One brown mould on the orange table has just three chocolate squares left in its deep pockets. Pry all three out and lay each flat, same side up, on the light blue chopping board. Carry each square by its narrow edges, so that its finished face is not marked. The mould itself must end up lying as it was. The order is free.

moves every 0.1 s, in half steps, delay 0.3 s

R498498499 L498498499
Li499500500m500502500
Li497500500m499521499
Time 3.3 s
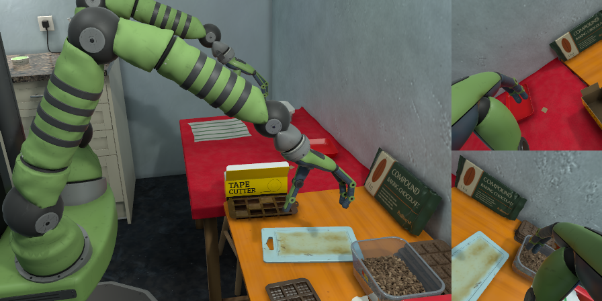C523 R547633473500600500599500514118t515472641i523610644m506610644e440530458 L513613621500600500401500486118t515527641i523390644m506390644e398526605

Li495500500m498554481
Li494500500m500566457
Li495500500m502547444
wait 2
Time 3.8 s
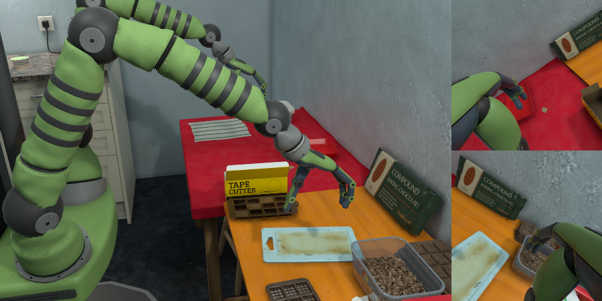C523 R547633473500600500599500514118t515472641i523610644m506610644e440530458 L513613621500600500401500486108t515528641i520390644m504419639e398526605

Lm500501495
Lt500499500i500501500m500500497
R488510512507502499500 L494504473t500494502i500506500
R474526535516502498500 L489512434500502500500t500489502i500512500
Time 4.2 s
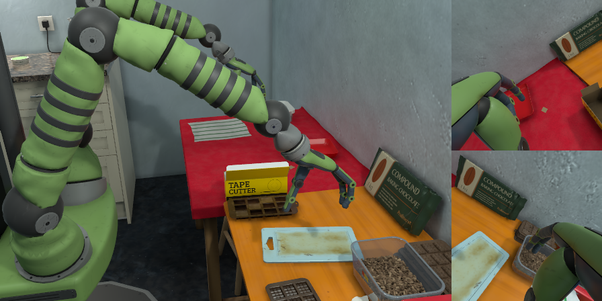C523 R547633473500600500599500514118t515472641i523610644m506610644e440530458 L513613621500600500401500486085t515528641i515390644m506466584e398526605

R461540551523504497500 L483518402t500489504i500512500
R457544560527504498500 L482520390500504500500t500489501i500512500
R455546559528504497500 L480522389t500491499i500512500
R457546560528504497500 L481522387t500495498i500505500
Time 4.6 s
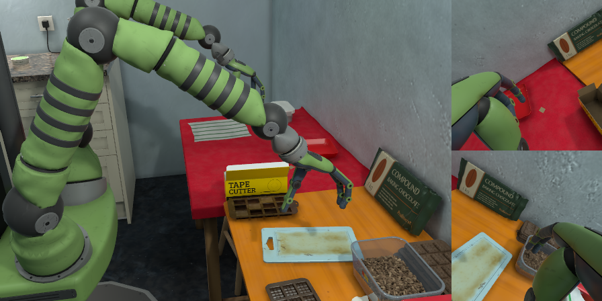C523 R546635475500600504599499513118t515472641i523610644m506610644e440530457 L512614616500600500401500486074t515521643i515397644m506466581e397526604

R455548559528506497500 L481522387500502500500t500495500i500505500
R457548560529506499500 L480522389500504500500t499496504i500504500
R455548559529504499500 L482522390t500488503i501515499m500500497
R457546560529504497500 L481522387500504500500t500502498i500501500m500501500
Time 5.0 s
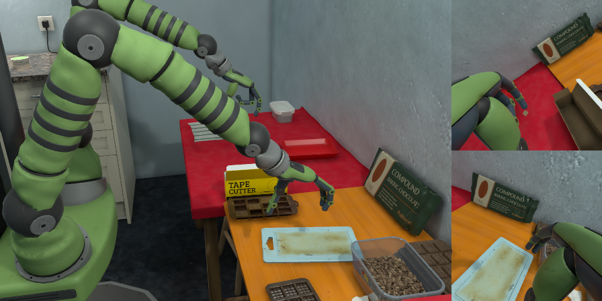C523 R538644487502598521599495510118t515472641i523610644m506610644e441531449 L509618595500600500401500488055t515509643i515411644m506466581e396524600

R454546561528504497500 L481522387t501504495m500500501
R456546562528504497500 L482522390t500505496
R465536550522502499500 L482524390500502500500t500499498
R480518526513502499500 L481524392500504500500t500497500
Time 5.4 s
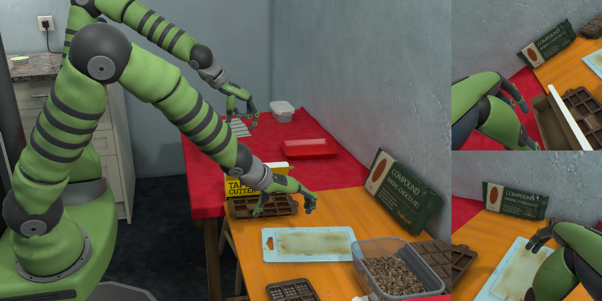C523 R530653499504593537600493506118t515472641i523610644m506610644e447536438 L506623574500600500401500490045t515504648i516421643m506467579e398523594

L492542416t500496501
L515572454t500491503i500510499m500500498
L533600488t500499500i500499500m500501500
L541610500i500497500m500500501
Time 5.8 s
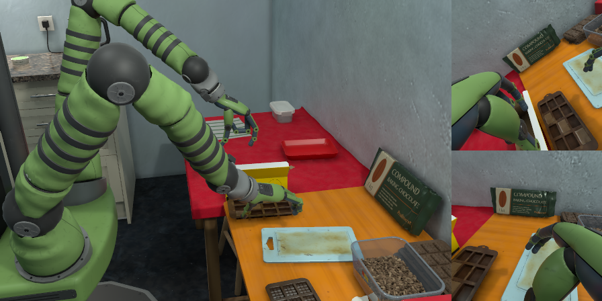C523 R524659509506586550600491503118t515472641i523610644m506610644e454543432 L503627554500600500400500491051t515506644i515415644m506466581e401522584

L540606502m500500501
L537598501
L530582502
L519548502
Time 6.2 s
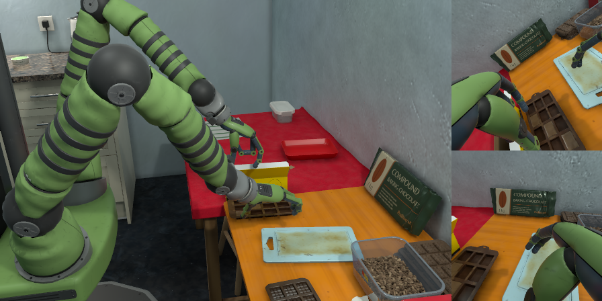C523 R524659509506586550600491502118t515472641i523610644m506610644e454543432 L508644548499600501400499492047t515503644i515416644m506467581e414525570

Le508522440
Le501506483
Le499502493
R499498502 L497498501e501500498
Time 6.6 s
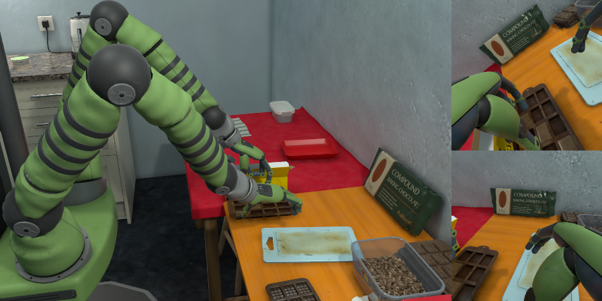C523 R524659509506586550600491502118t515472641i523610644m506610644e454543432 L514660548499600500400499492048t515504644i515415644m506466581e424534546

Le500500500
Le502500501
Le502502501
Le502500501
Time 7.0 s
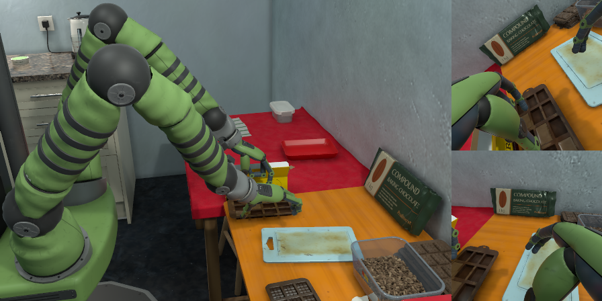C523 R524659509506586550600491502118t515472641i523610644m506610644e454543432 L514660548500600500400500492048t515504644i515415644m506466581e424535544

Le502500501
Le502500501
Le502502501
Le502502501
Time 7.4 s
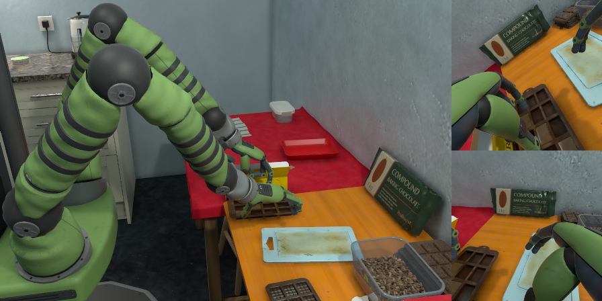C523 R524659509506586550600491502118t515472641i523610644m506610644e454543432 L514660548500600500400500492048t515504644i515415644m506466581e424535544

Le502500501
Le502500501
Le502500501
Le502502501
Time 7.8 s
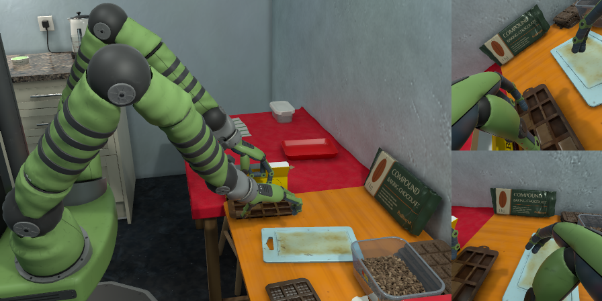C523 R524659509506586550600491502118t515472641i523610644m506610644e454543432 L514660548500600500400500492048t515504644i515415644m506466581e424535544

Le501500503
R497498501 Le502500501
R497496501 Le502500501
Le502500501
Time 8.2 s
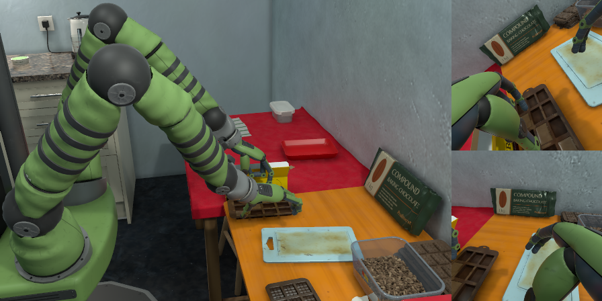C523 R524659509506586550600491502118t515472641i523610644m506610644e454543432 L514660548500600500400500492048t515504644i515415644m506466581e424535544

R497498501 Le502502501
Le502500501
Le502500501
Le502500501
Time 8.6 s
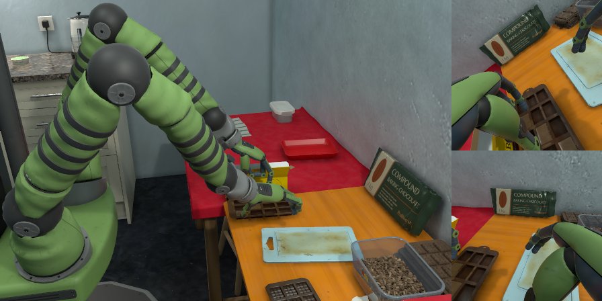C523 R523659509506586550600491502118t515472641i523610644m506610644e454542432 L514660548500600500400500492048t515504644i515415644m506466581e424535544

Le502502501
Lt500499500i500501500
L502516501t500495501i500505500
L506538502
